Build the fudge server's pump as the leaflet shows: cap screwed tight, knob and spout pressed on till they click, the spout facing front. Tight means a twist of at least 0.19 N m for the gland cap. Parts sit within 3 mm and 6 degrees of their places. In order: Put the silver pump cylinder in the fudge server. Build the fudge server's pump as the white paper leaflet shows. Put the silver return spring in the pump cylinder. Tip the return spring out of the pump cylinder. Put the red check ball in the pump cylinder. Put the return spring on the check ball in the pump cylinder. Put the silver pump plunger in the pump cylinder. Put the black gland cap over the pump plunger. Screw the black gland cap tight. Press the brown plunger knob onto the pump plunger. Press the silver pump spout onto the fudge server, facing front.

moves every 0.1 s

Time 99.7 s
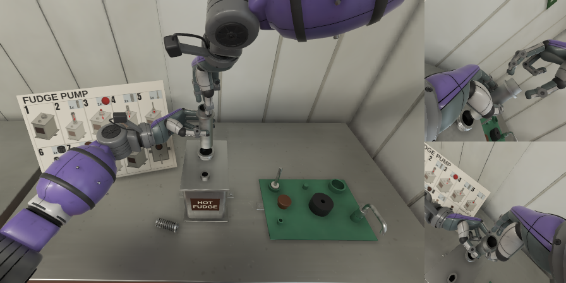C543 R498563349500600499475501597042t515519625i523576626m506575626r490540566e570491295 L499580349595503468468502405024t516474624i524435625m506435625r490457556e422584271 E494543

R500511500t500504500i500494500m500494500 Lt502477493
Rt499504500i500494500m500494500
R500502500t499504500i500494500m500494500
R500500500t500505500i500494500m500494500
Rt500505500i500494500m500494500
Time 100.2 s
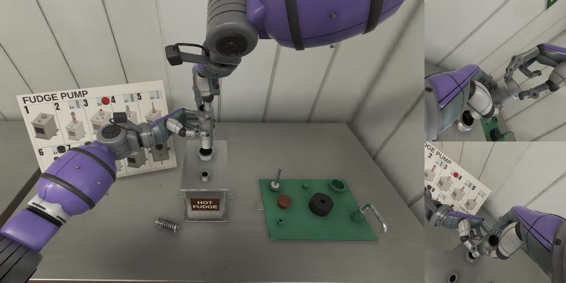C543 R498566349500600499475501597029t515523625i523567626m506567626r490540566e570492296 L499580349595503468468502405024t515474624i523435625m506435625r490457556e422584272 E494543

Rt500502499i500498499m500498499
Rt501511497i500495498m500496497r500500499
Rt502519495i499492497m500493496r500500497
Rt502524493i499489497m499490496
Rr500500497
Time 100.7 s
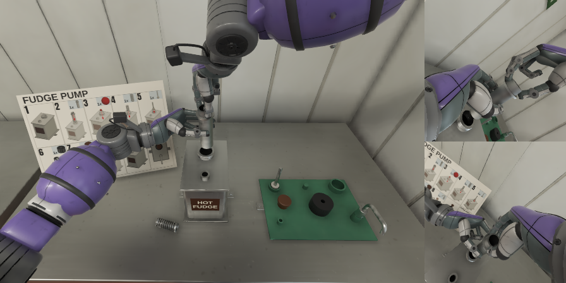C543 R498566349500600499475501597026t515525624i524566625m506566625r490540563e570492296 L499580349595503468468502405024t515474624i523435625m506435625r490457556e422584271 E494543

Rr500500497
Rt502521494
Rr500500497
hold
Ri498488497r500501497
hold
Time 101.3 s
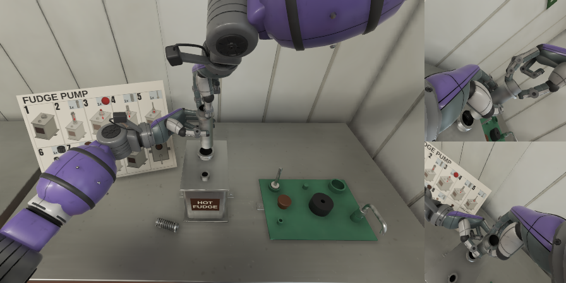C543 R498566349500600499475501597026t515525624i524566626m506566625r490541559e570492296 L499580349595503468468502405024t515474624i523435625m506435625r490457556e422584272 E494543

hold
Rt503521494r500501498 Lt501488497i499506498m500506497
Lt499500500i500501500m500501500
Lt500501500i500499500m500499500
Rr500501499 Lt500501500i500498500m500498500
Lt500501500i500498500m500498500
Lt500502500i500497500m500497500
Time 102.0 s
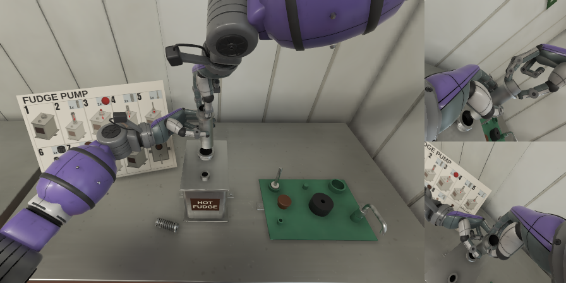C543 R498566349500600499475501597026t515525624i524566626m506566625r490543556e570492296 L499580349595503468468502405029t515477624i523433625m506432625r490457556e422584272 E494543

Lt500508500i500491500m500491500r500501504
Lt500512500i500486500m500486500r500502506
Li500488500r500502508
Lt500506500
Lr500501504
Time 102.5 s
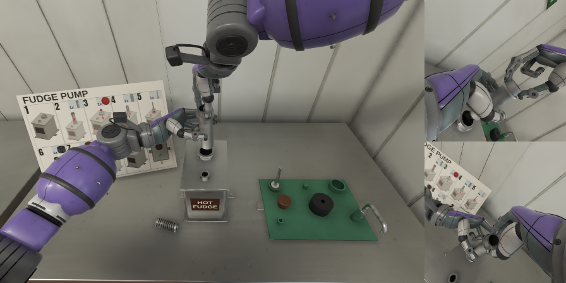C543 R498566349500600499475501597026t515525624i524566626m506566625r490543556e570493296 L499580349595503468468502405055t515488624i524419625m506418625r490459563e422584272 E494543

hold
hold
Lr500500501
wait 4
L494500502
L483500505e493495502
Re499496498 L472499508
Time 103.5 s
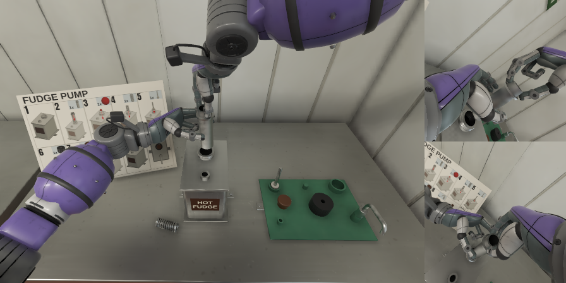C543 R498566349500600499475501597026t515525624i524566626m506566625r490543556e570492296 L496580350595503468468502405056t515489624i524418625m506418625r490460566e421583272 E494543

Rt501521494i498488496m500491497 L464498509500500501500
L463496503502500505500
L463495493503500511500
L468494485504500515500
L469494482505500517500
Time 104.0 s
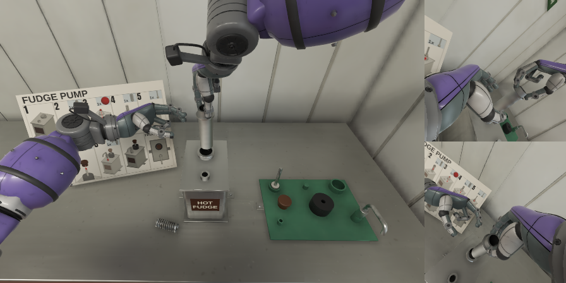C543 R498566349500600499475501597026t514525624i524566625m506566625r490543556e570491295 L478579349594517469468502405056t515489624i524418625m506418625r490460566e409577269 E494543

L471494482505500517500
L472494482505500516500e469477483
L472494481504500516500e471476483
L471493481504500517500
L472494481505500517500
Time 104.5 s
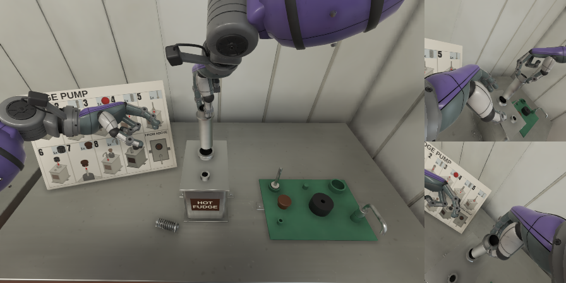C543 R498566349500600499475501597026t514525624i523566625m506566625r490543556e569492295 L462577340584547473469500405056t515489624i524418625m506418625r490460566e393566260 E494543

L473494482505501517500
L475495483504501515500
L480496487503500512500
L487497491502500508500
L494498496
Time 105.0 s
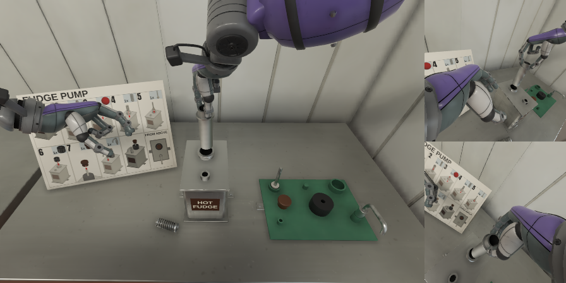C543 R498566349500600499475501597026t514525624i523566625m506566625r490543556e570491295 L450575333570568477469500405056t515489624i524418625m506418625r490460566e385557252 E494543

hold
L500500501500500500500
L500500500
R500502500
R500506500499500501500
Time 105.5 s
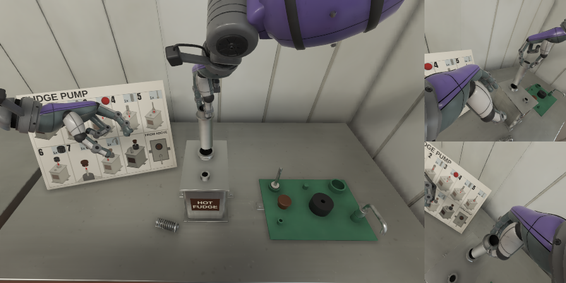C543 R498566349500600499475501597026t514525624i523566625m506566625r490543556e569492296 L450575333569568477468500405056t515489624i524418625m506418625r490460566e385557252 E494543

R500510500
R500510500
R500509500
R500509500
R500514500
